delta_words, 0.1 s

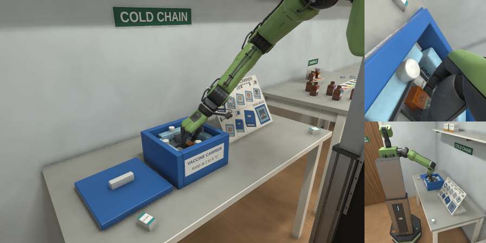R 11 436 820, -22 93 29, -79 0 -61, 15, tips 15 27 124, 15 67 125, 6 45 63, -10 43 56. Base. Camera 548, -1 39 92, 100 4 0

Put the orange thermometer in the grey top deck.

R down 1 open 2t500498500i500502500m500500500r500500500 B500500500
